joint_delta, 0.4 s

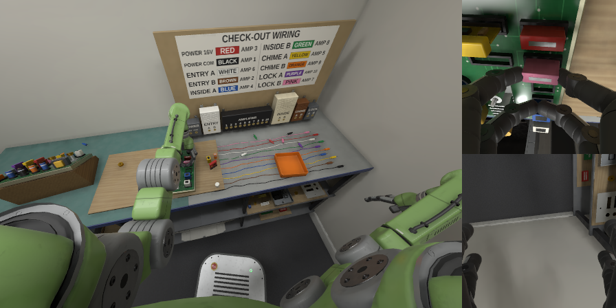R joints 56 -16 90 41 64 -153 -3, 319 -543 126, 0 0 -100, 98 20 0, 126, tips 18 -74 147, 18 74 147, -18 74 147, -18 -74 147. L joints 8 23 62 8 59 -150 156, 532 270 69, -35 -1 -94, 22 -97 -8, 28, tips 18 22 147, 18 -22 146, -18 -7 142, -18 6 141. Torso joints 732. Base. Camera 108 5 712, 61 5 -79, 9 -100 0

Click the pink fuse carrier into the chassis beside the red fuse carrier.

R497501500498499500503500m500500500 L502506461521481524479485t501476490i499532486m500515492r500485492 B500500500
